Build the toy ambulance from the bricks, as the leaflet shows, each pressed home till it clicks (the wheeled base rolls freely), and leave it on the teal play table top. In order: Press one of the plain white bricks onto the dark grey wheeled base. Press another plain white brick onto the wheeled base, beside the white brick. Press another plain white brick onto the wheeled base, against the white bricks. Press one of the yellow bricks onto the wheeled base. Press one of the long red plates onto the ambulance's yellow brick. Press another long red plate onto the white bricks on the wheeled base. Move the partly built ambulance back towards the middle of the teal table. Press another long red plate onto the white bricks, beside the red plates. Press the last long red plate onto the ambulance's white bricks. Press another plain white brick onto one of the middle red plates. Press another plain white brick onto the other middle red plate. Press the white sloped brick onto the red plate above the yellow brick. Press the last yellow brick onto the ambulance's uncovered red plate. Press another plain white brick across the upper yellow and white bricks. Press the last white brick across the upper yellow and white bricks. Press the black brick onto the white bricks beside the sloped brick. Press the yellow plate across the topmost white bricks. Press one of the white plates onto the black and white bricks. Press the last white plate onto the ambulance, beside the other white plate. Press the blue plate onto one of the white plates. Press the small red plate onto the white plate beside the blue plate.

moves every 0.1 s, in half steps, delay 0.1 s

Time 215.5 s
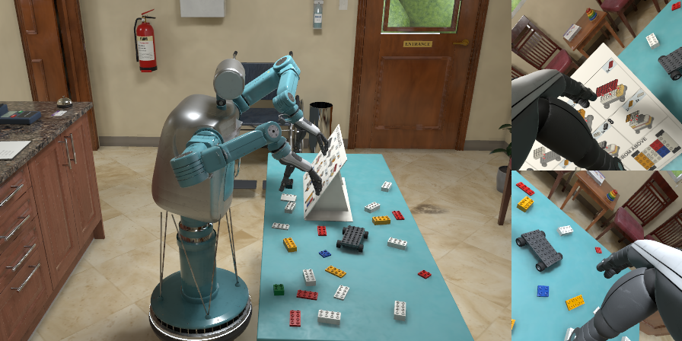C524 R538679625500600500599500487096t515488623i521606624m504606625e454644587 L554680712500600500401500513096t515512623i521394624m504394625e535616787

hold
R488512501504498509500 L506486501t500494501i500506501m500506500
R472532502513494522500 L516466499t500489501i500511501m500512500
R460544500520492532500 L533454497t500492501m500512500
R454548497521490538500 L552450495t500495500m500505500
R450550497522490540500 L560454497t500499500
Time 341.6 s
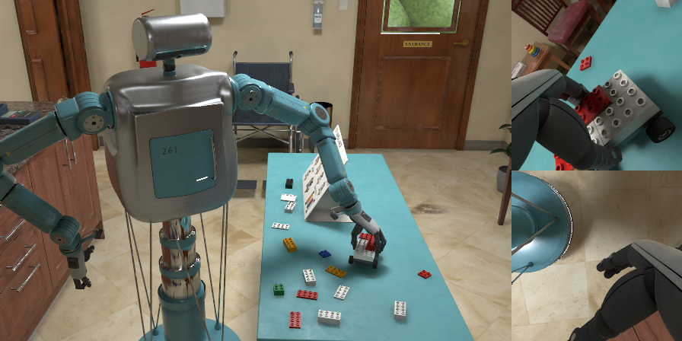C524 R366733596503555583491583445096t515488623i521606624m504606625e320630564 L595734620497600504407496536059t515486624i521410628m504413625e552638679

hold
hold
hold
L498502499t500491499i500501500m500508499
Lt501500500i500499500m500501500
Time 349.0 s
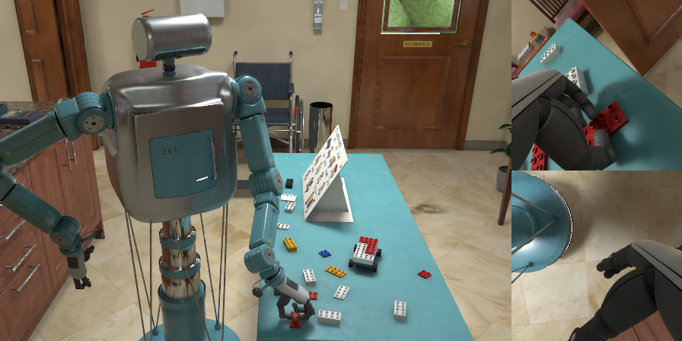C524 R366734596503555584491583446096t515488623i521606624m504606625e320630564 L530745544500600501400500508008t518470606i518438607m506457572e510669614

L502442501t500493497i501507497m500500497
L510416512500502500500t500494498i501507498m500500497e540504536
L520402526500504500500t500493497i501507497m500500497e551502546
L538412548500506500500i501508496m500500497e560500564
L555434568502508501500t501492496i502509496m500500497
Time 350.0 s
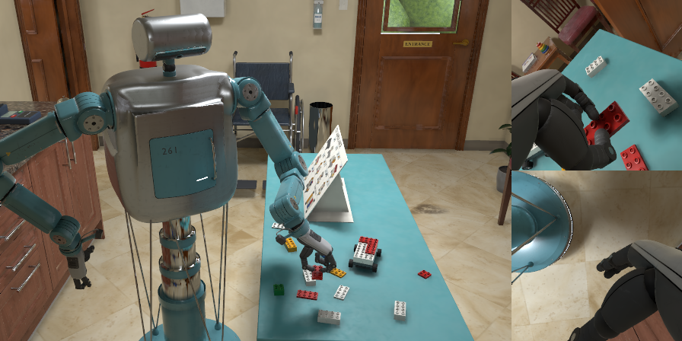C524 R366733596503555584491583446096t515488623i521606624m504606625e320630564 L550719568500600500401500517007t518469607i519438608m506456563e533667646

L576500594502510501500
L576500594502508501500
L576500594500508500500
L576500594500508500500e542414577
L576500594500508500500e539406565
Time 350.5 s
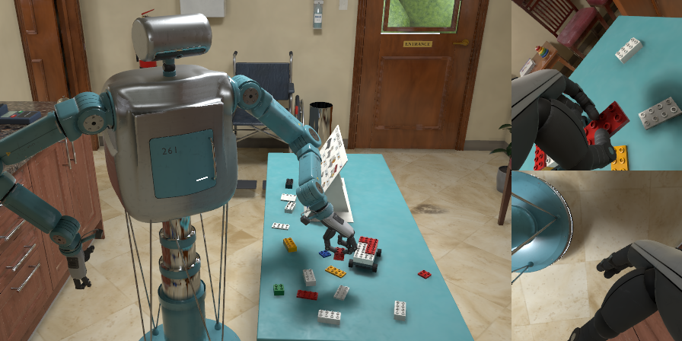C524 R366733596503555584491583446096t515488623i521606624m504606625e320630564 L570719593500600501403500526008t518469607i519438608m506456563e546651671

L574502593501508498500t500492496m500499499e535404551
L571506590501508498500t500491496e528412537
L560518577500506500500i501510495e515442523
L548530560
L528538537500502500500
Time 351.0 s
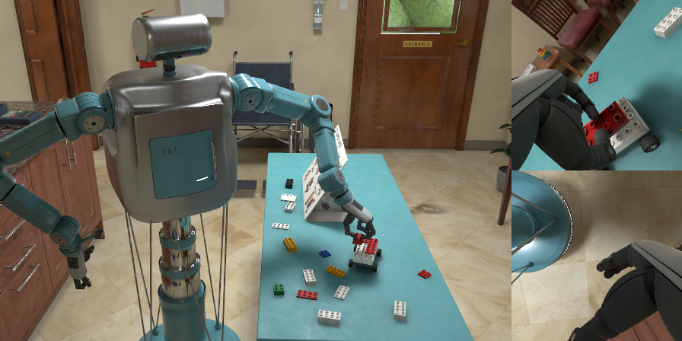C524 R366733596503555583491583446096t515488623i521606624m504606625e320630564 L589721617500600501406500533008t518469607i518438608m506455562e554629683

L512540515
L503526504t500492496i501508496
Lt500495497i501506497
Lt500496498i501505498
Lm500500501
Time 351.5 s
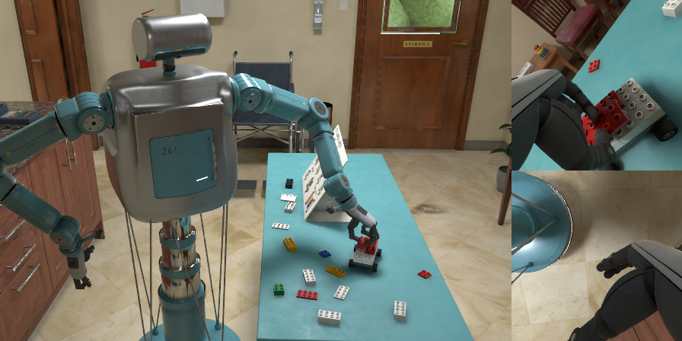C524 R366733596503555584491583446096t515488623i521606624m504606625e320630564 L593728622500600501406500534008t518469607i518438608m506455562e552633683

hold
Li501505497
L499502497500502500500
L497506496500508500500
L497510496500510500500
L499510497
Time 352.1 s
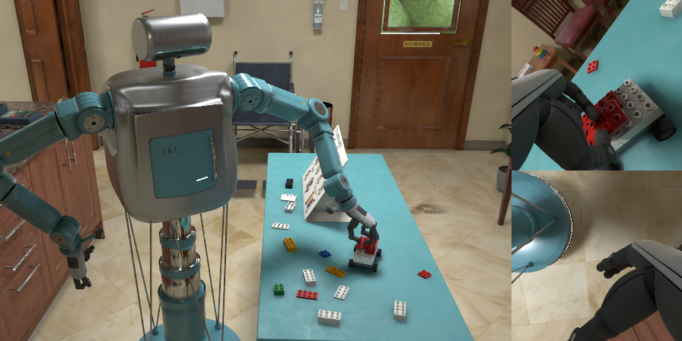C524 R366733596503555583491583445096t515488623i521606624m504606625e320630564 L592729621500600501407500537008t518470607i518438608m506455563e552634683

hold
L500502500
hold
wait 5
L500502500
L502502501
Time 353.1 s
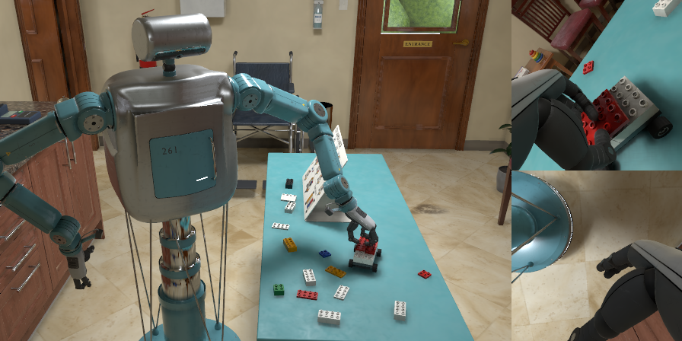C524 R366733596503555584491583446096t515488623i521606624m504606625e320630564 L592730621500600501408500538008t518470607i518438608m506455563e551635683

L502502501
L502504501
L500506500
L500508500
L500514500
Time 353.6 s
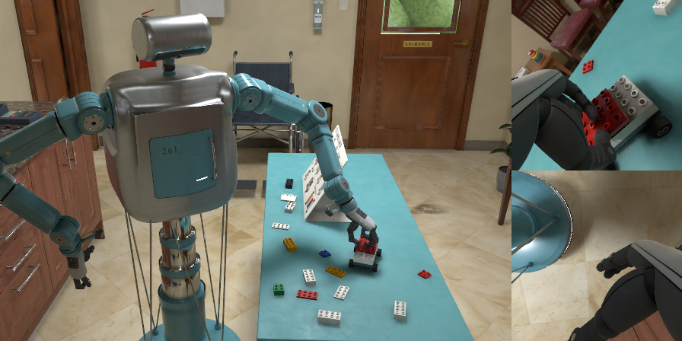C524 R366733596503555583491583445096t515488623i521606624m504606625e320630564 L592731621500600500408500538008t518470607i518438608m506455563e551636683

L499520502t499495497i501506497
L500526504t499494497i501507497
L500534504t500493497i501508497
L500538504t500492497i501509497m500500499
L501538507t500490497
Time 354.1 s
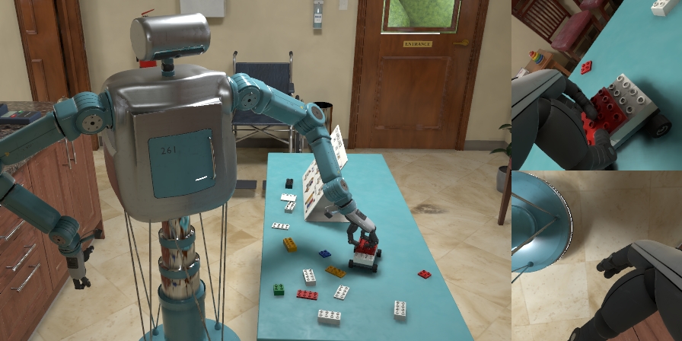C524 R365734596503555583491583445096t515488623i521606624m504606625e320630564 L592732620502600499408502539009t518470606i518438606m506455563e549638682

hold
L506506501500500500500
hold
L505508498
hold
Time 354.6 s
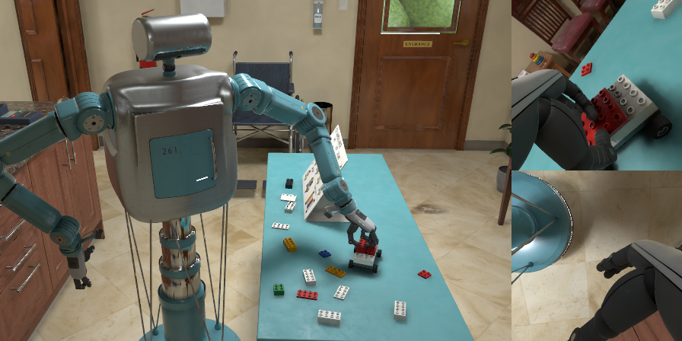C524 R366734596503555583491583445096t515488623i521606624m504606625e320630564 L592732620502600498408502539008t518470607i518439607m506455562e549638683

Li502509497
L504508502
L502506501
L501504503
L499502502
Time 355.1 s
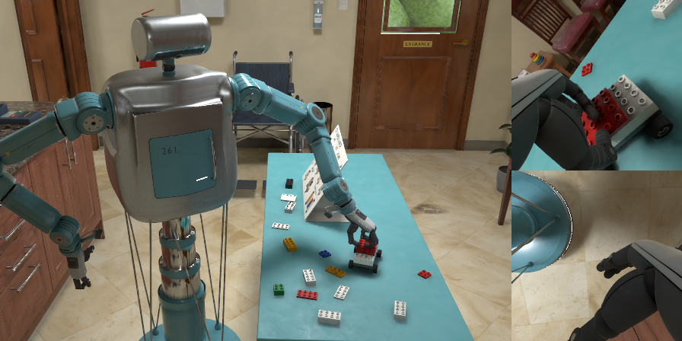C524 R366734596503555584491583446096t515488623i521606624m504606625e320630564 L592732620502600499408502539008t518470607i519439608m506455562e550638683

hold
L500502500501500503500t500494497i501506497
L500506500503500504500t500499499i500501499
L500506500504500504500t500501500i500499500
L499502502t500502500i500498500
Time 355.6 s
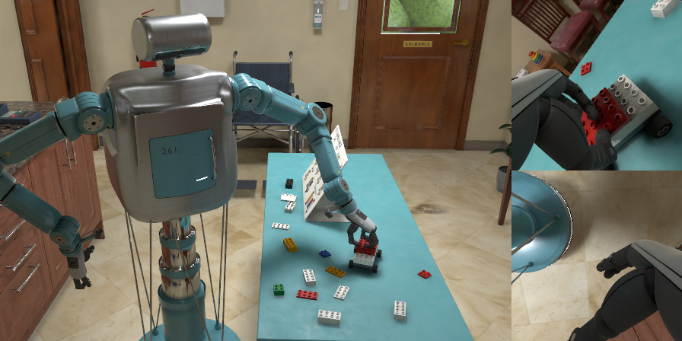C524 R366733596503555583491583445096t515488623i521606624m504606625e320630564 L592732620500600500408501539008t518470607i518439608m506455562e550637683

L498498504t500503500i500497501
L498492504
L499490502t500501500i500498500
Lt499500500i499498500m500501504
Lt499499499m500501506
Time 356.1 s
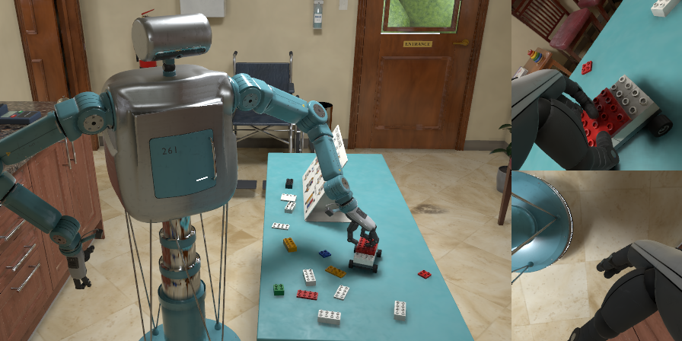C524 R366733596503555583491583445096t515488623i521606624m504606625e320630564 L592730620500600501408499538013t518473607i518435608m506455563e551636683

Lm500500506
Lm500500506
Lm500501505
Lt500498500i500502500m500501505
L500496500t500495500i500505500
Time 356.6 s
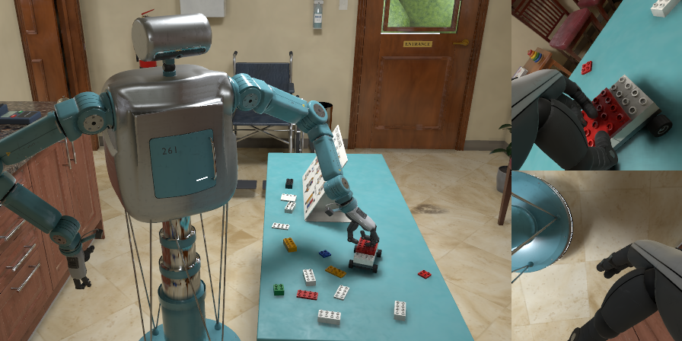C524 R366733596503555583491583445096t515488623i521606624m504606625e320630564 L592730620499600501408499538012t518472606i518434608m506456572e551635683

L500494500i501506500
L500494500i501506500
Lt500498500
L501504498t500498500
L500512500t500498500
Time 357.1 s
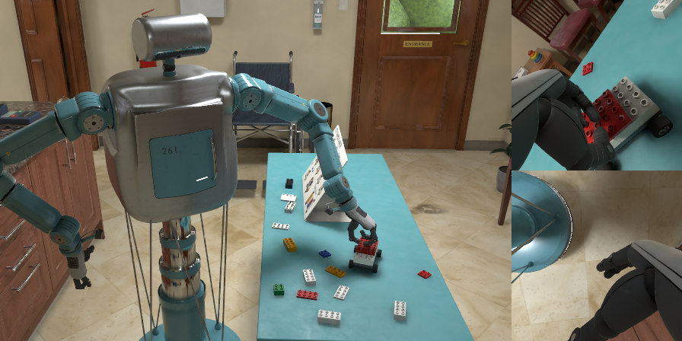C524 R366733596503555584491583445096t515488623i521606624m504606625e320630564 L592729620499600501408499538002t518467607i519442608m506457574e551634683

L500520500t500501499i500501499
L500524500t500499498i500504498m500500498
L499528502t500498500i500499500m500499500
L496534504t500498500i500501500m500500499
L495534506t501496500i501503500m500500497
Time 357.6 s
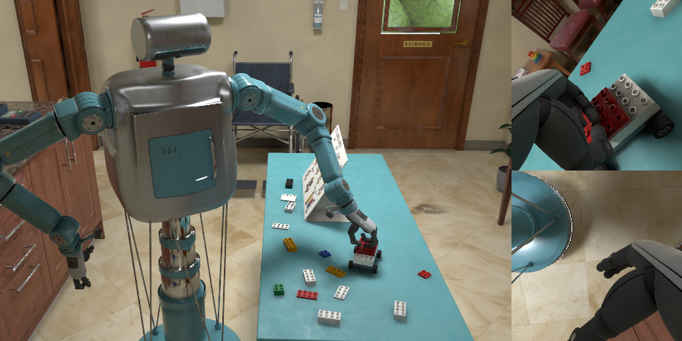C524 R366734596503555583491583445096t515488623i521606624m504606625e320630564 L593732619500600500408500539000t517464603i519444605m506456574e550638682

Lt501494499i501506498
L493518510i501506499m500500497
L490500511t501497501i500503501m500500497
L491488509t500499501i500502501m500500497
L494480504t500499501i499500501m500500497
